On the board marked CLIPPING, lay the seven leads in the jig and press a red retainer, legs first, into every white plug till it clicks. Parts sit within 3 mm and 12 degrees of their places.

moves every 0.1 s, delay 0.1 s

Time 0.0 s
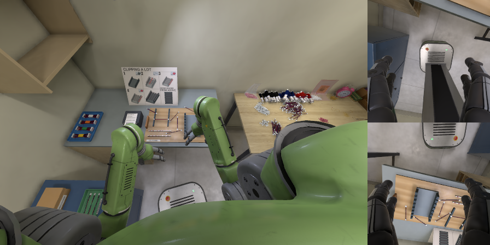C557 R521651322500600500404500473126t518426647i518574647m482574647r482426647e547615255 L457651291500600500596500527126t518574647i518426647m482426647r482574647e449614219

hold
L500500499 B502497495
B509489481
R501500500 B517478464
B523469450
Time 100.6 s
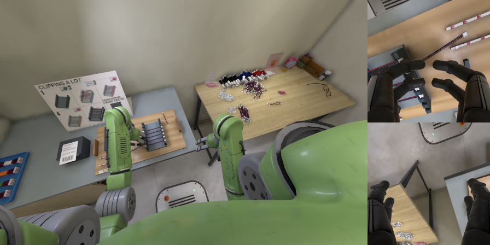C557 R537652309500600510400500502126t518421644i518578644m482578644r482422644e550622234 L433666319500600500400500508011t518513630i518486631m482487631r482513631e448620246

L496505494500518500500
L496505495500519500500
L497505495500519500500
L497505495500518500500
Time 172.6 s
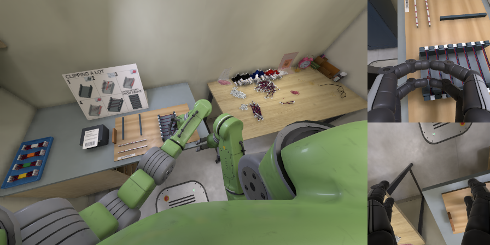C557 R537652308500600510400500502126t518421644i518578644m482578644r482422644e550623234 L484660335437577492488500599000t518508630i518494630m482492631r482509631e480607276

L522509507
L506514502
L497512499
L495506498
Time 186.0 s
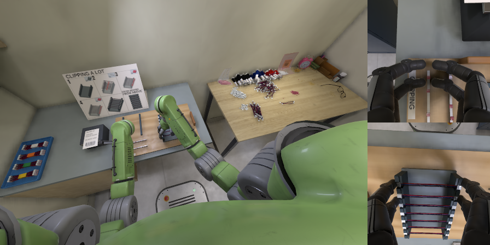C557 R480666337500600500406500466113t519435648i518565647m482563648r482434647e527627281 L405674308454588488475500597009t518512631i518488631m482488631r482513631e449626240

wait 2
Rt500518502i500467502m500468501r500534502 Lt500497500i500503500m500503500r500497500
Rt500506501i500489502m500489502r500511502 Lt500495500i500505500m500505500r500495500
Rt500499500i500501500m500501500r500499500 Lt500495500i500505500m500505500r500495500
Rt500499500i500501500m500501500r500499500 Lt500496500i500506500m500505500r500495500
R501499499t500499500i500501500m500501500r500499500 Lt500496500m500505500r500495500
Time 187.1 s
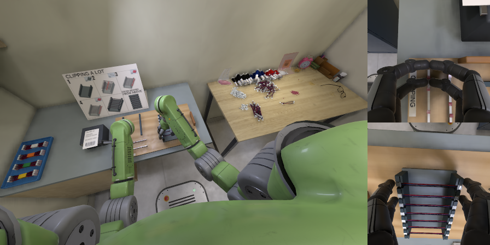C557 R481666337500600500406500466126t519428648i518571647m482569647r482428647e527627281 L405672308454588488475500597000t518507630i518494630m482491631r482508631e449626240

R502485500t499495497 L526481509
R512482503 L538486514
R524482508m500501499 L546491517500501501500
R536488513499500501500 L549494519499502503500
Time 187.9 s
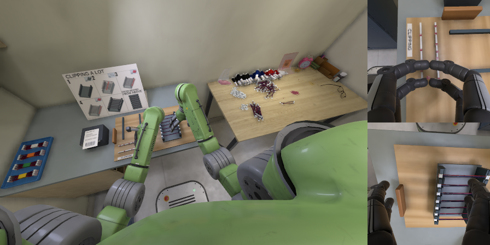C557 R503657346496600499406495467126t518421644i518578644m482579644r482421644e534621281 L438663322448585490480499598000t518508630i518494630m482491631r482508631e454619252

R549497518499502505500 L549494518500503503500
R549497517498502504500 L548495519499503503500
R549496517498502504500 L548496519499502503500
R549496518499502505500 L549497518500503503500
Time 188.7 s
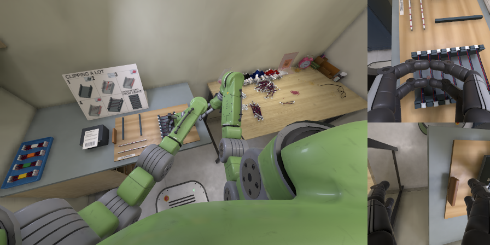C557 R543655361479598495406478472126t518421644i518578644m482579644r482421644e548616290 L480660339437577492488500599000t518508630i518494630m482491631r482508631e477606276

R518498506499501502500 L538503514500502501500
R508498502 L522509508
R502499499 L506515503
L497513500
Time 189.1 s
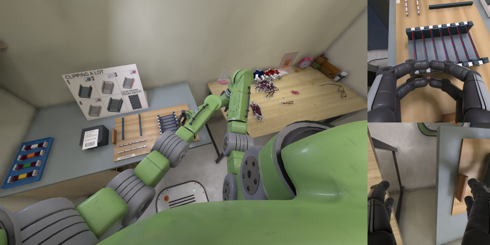C557 R550654364475597493407475474126t518421644i518578644m482579644r482421644e551613294 L493663344435575492489501599000t518508630i518494630m482491631r482508631e489601286

L495507498
L496503498
hold
R500499500
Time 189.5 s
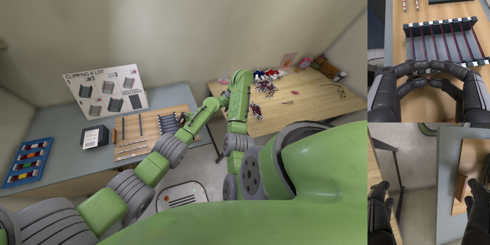C557 R550654364476597493407475474126t518421644i518578644m482579644r482421644e552614295 L493666344436576493490500599000t518508630i518494630m482491631r482508631e489604286

hold
hold
hold
R498498498 L498499498
R497498497 L497499498
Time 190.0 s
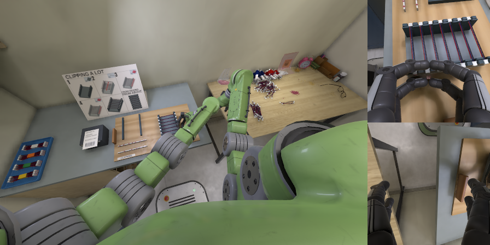C557 R550654364476597493407475474126t518421644i518578644m482579644r482421644e552614295 L493666344436576493490500599000t518508630i518494630m482491631r482508631e489604286

hold
hold
hold
L498499498
L497499498500501500500
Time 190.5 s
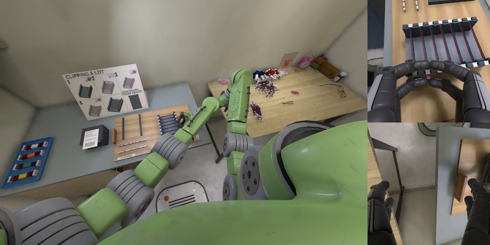C557 R550654364476597493407475474126t518421644i518578644m482579644r482421644e551614294 L492666344436576493490500599000t518508630i518494630m482491631r482508631e488604286

L497499498
L497499498
hold
hold
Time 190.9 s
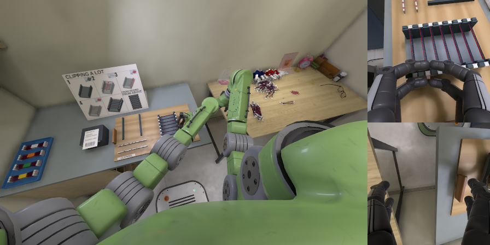C557 R550654364476597493407475474126t518421644i518578644m482579644r482421644e551614294 L491666344436576494491500600000t518508630i518494630m482491631r482508631e488605285

L499499498
L499499497
hold
hold
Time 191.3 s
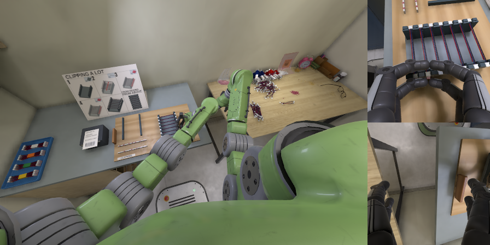C557 R550654364476597493407475474126t518421644i518578644m482579644r482421644e551614294 L491666343436576494491500600000t518508630i518494630m482491631r482508631e487605285

hold
hold
hold
hold
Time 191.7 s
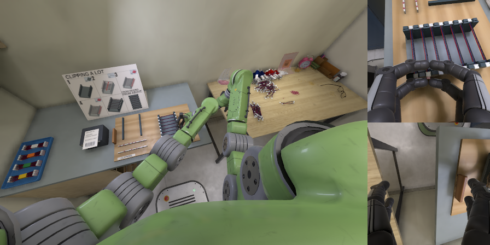C557 R550654364476597493407475474126t518421644i518578644m482579644r482421644e551614294 L491666343436576494491500600000t518508630i518494630m482491631r482508631e487605285

L498499498501495495500
L496499498502491490500
L495500497502489488500
L496500497502489489500
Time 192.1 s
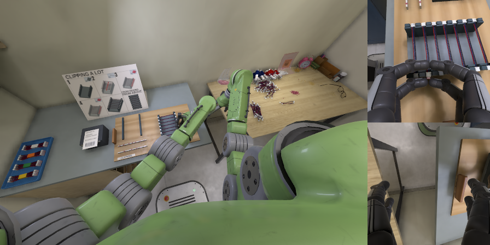C557 R550654364476597493407475474126t518421644i518578644m482579644r482421644e551614294 L491666343442581491484500599000t518508630i518494630m482491631r482508631e485606284

L497500498501493493500
hold
hold
hold
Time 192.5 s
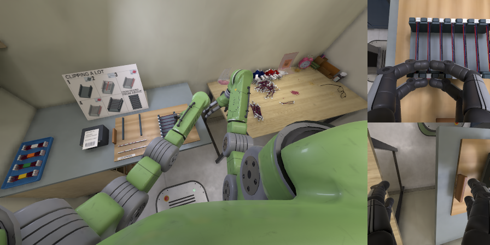C557 R550654364476597493407475474126t518421644i518578644m482579644r482421644e552614294 L490666342452587487474500596000t518508630i518494630m482491631r482509631e481608284

hold
Lt500501500i500500499m500502499r500498499
Lt500503500i500496500m500499499r500501499
Re500497501 L499498499t500504501i500494501m500497500r500503500
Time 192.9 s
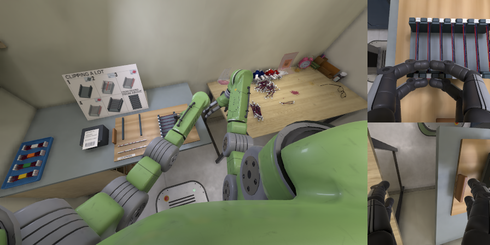C557 R550654364476597493407475474126t518421644i518578644m482579644r482421644e551614294 L490666342452587487474500596000t518508630i518494630m482491631r482509631e481608284

L502492499m500496500r500504500
R498499498 L502486499m500496501
R492500496501500499500 L488486493t500501500m500498500
R483500494501499498500 L472489487
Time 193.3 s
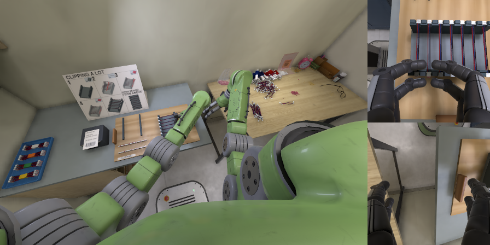C557 R550655364476597493407475474126t518421644i518578644m482579644r482421644e551614294 L491664343452587487474500597007t518512631i518488630m482488631r482512631e481606284

R470500490501498496500 L459493482
R460500488502498495500 L452497480
R452502486502498495500 L449500478
R448503484502498495500 L450502479
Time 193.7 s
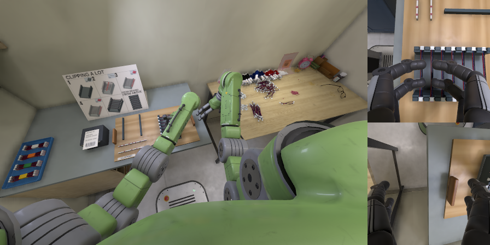C557 R538655360481598495406481471126t518421644i518578644m482579644r482421644e546617290 L476661336453587487474500597008t518512631i518488631m482487631r482513631e471608274

R447503484502498495500 L451504479
R447503484501498495500 L450506479500499500500
R447503484501498495500 L450508479
R447503484502498495500 L450509479
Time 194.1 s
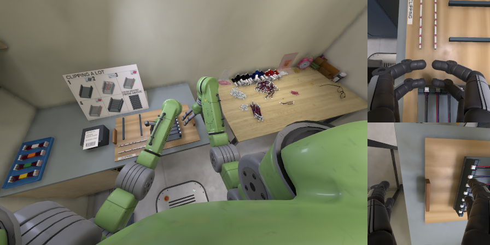C557 R516657354490599497406490468126t518421644i518578644m482579644r482421644e539621285 L455663327453587488474500596008t518512631i518488631m482487631r482513631e460613262

R447503484502498496500 L451509479
R447502484501498496500 L451509479
R449503484501498497500 L451509479
R453504485501499498500 L453509480500500500500
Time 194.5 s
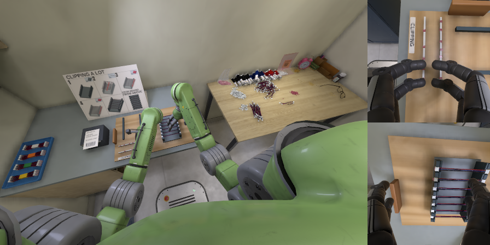C557 R493659347498600499406498465126t518421644i518578644m482579644r482421644e530623285 L434667318454588487473500596008t518512631i518488631m482487631r482513631e453618250

R468511490 L457509482
R484518495 L463509484
R495517498 L473508488
R500510499 L483507491
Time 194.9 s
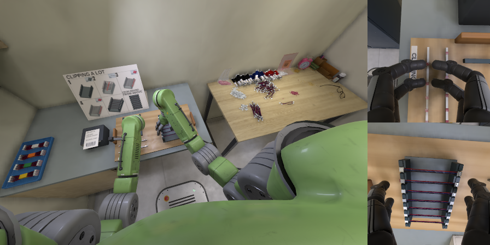C557 R479664343501600500406501465126t518421644i518578644m482579644r482421644e524626286 L415671311454588487473500596008t518512631i518488631m482487631r482513631e450622242

L492504495
R501501499
R501500499 L500499500500499500500
Re504480496 Le499486500
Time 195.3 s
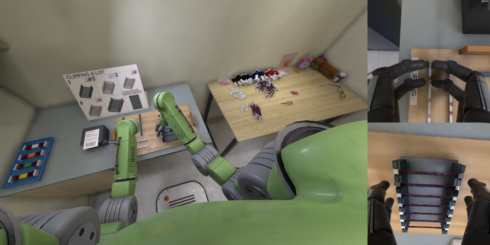C557 R478667342500600500406500465126t518421644i518578644m482579644r482421644e524628285 L410673308454588487473500596008t518512631i518488631m482487631r482513631e449624240

Re504474495 Le500487499
hold
hold
hold
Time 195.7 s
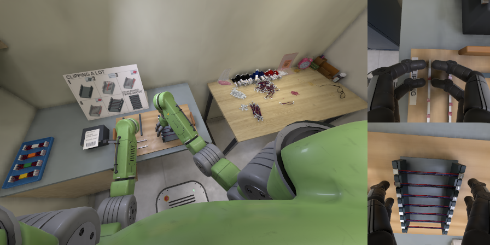C557 R478667343500600500406500465126t518421644i518578644m482579644r482421644e525621284 L410673309454588487472500596008t518512631i518488631m482487631r482513631e449621240

hold
hold
R501500500 L502499499
R502500500 L502499500
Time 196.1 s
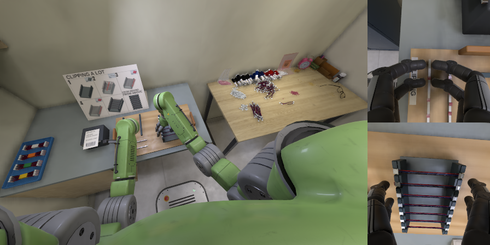C557 R478667343500600500406500465126t518421644i518578644m482579644r482421644e525621284 L410673309454588487473500596008t518512631i518488631m482487631r482513631e449621240

L502499500
hold
hold
R501499499500499500500t500503502i500497502m500496502r500501501 L500501500
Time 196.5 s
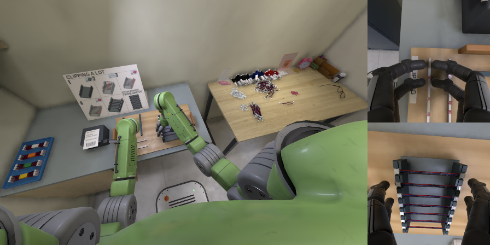C557 R479667343500600500407500465126t518421644i518578644m482579644r482421644e525621284 L411673309454588487472500596008t518512631i518488631m482487631r482513631e449621241

Rt500509502i500491502m500490502r500507503 L500503500
R501500500t500513502i500487502m500486502r500511503 L500504499500499500500
Ri500489501r500511502 L501504499
Rt500504500i500495500
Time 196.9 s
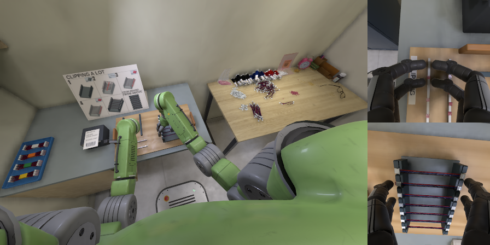C557 R479667343500600500407500464123t518430647i518570647m482569647r482427646e525621284 L410674309454588486472500596008t518512631i518488631m482487631r482513631e449622241

Rt500491499i500501500m500501500r500504500
R501499499t500502502i500489502m500490502r500508502
Rt500514504i500474504m500475503r500523504
Rt500527504i500459502m500460501r500539503
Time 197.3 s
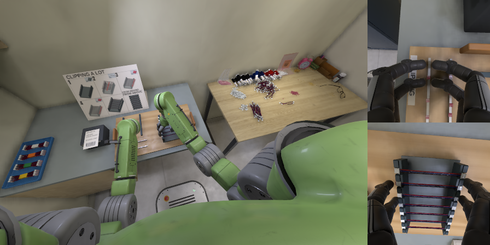C557 R479667343500600500407500464124t518428647i518568646m482566647r482433646e525621284 L411675309454588486472500596008t518512631i518488631m482487631r482513631e449622241

Rt500526503i500456501m500457500r500544502
Ri500456501
Rm500457500r500544502
hold
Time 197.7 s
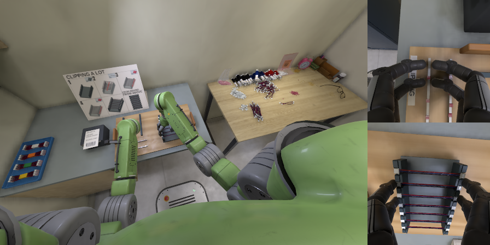C557 R479667343500600500407500464114t518435648i518565647m482563647r482434647e526621284 L411675309454588486472500596008t518512631i518488631m482487631r482513631e449622241

hold
Rt500512502i500478503m500478502r500522503 Lt500495500i500505500m500505500r500495500
Rt500501500i500501500m500501500r500501500
Rt500499500r500499500 Lt500495500i500505500m500505500r500495500
Rt500499500i500501500m500501500r500499500 Lt500496500i500505500m500505500r500495500
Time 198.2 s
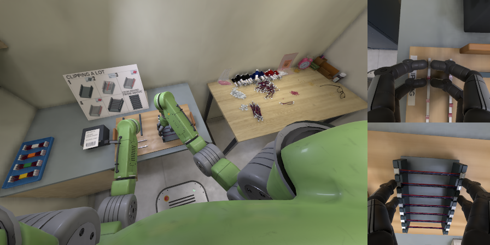C557 R479667343500600500407500464116t518435648i518566647m482564647r482433647e526621284 L411675309454588486472500596001t518508631i518491631m482490631r482510631e449622241

Rt500498501i500501501m500501501r500498501 Lt500500499i500502499m500502499r500498499
Rt500498501i500501501m500501501r500498501 L500498499t500499498i500504497m500505497r500495497
Rt500492498i500508499m500510499r500492498 L501492500t500500499i500502498m500503497r500497497
R501498499t500490496i500509497m500511497r500492497 L505484502t500500499
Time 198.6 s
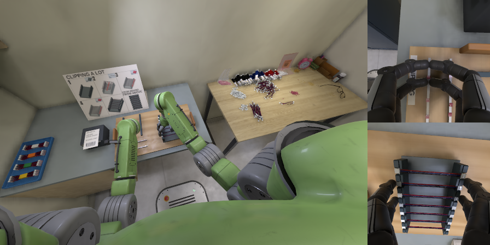C557 R479667343500600500407500464122t518432649i518570647m482567647r482430647e525621284 L411675309454588486472500596000t518507630i518494630m482492631r482508632e449622241

R500492499m500509497r500493497 L517481507i500501499
R502485500 L529481513
R512481503 L539485518500500501500
R524482508t500499499 L547490522500501502500t500498499i500502498m500505497r500495497
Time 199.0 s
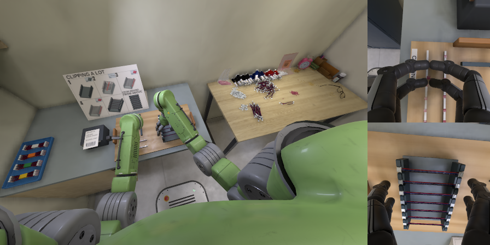C557 R479664343500600500407500464126t518422645i518578644m482578644r482422644e525620284 L417668312454588487472500596000t518508630i518494630m482491631r482509631e450618244

R536487513499501501500 L550493523500503503500t500496498i500505497m500508496r500492496
R545493516499501502500 L550494523500504503500t500497499i500504498m500506497r500494497
R550497517499501503500 L550494523499504503500t500500501i500501500m500503498r500497498
R550497517499502504500 L550493523499504504500t500501500
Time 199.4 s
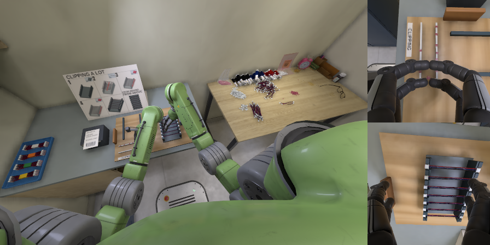C557 R493658348498600500407498464126t518421644i518579644m482578644r482422644e531617284 L438664323450585488475499597000t518507629i518494629m482491631r482508631e455615254

R549496518499502505500 L550494523500504504500t500500499
R549497518498502505500 L550495523500505503500t500499499
R549497518498502505500 L549496523499505503500t500498499i500502498m500505497r500496497
R549496517499503504500 L549497523500504504500t500499500i500502499m500504498r500496498
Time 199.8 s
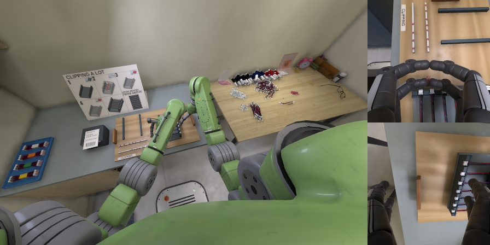C557 R514657357490599497406490467126t518421644i518579644m482578644r482422644e538616286 L459662333443582490481499598000t518508630i518494630m482491631r482508631e465610268

R549496517499503504500 L550498523500504504500i500501499r500497498
R548496517498502504500e518488517 L549499522500504503500
R544497515498502505500 L546500521500504502500
R538497513499502505500 L541502519500503501500
